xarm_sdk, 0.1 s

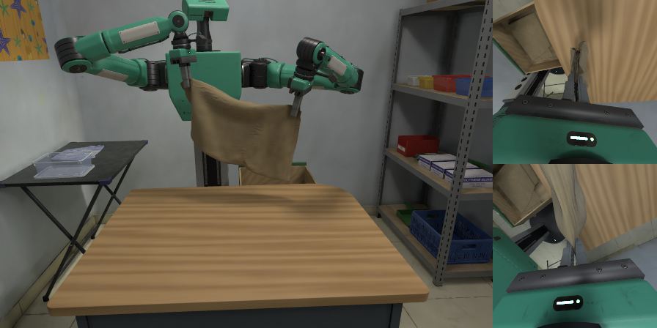R 393 -48 1236, 3 8 -100, 92 -39 -1, 5. L 513 325 1142, -18 -19 -96, 88 -48 -7, 4. Base. Camera 1657 87 1347, -95 6 -32, 6 100 -2
right.set_servo_cartesian([392.7, -47.6, 1235.7, -179.6, -5.0, 67.0])
right.set_gripper_position(39)
left.set_servo_cartesian([513.5, 324.8, 1142.3, -175.6, 14.6, 62.6])
left.set_gripper_position(32)
base.move(0.0, 0.0, 0.0)

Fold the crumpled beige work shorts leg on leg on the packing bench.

right.set_servo_cartesian([388.9, -40.9, 1221.0, -179.9, -3.5, 67.0])
right.set_gripper_position(0)
left.set_servo_cartesian([516.4, 338.3, 1154.2, -176.9, 10.1, 64.8])
left.set_gripper_position(25)
base.move(0.1, -0.1, 0.0)
